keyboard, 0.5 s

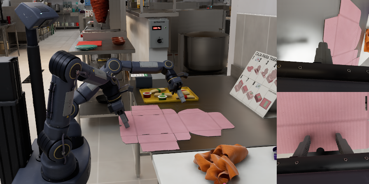R -68 544 1339, 37 93 4, 11 0 -99, 60. L 234 526 1594, 35 69 -63, 8 -70 -71, 0. Base. Camera 1366, -1 28 96, 100 2 0

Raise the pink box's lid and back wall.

R> d3 f28
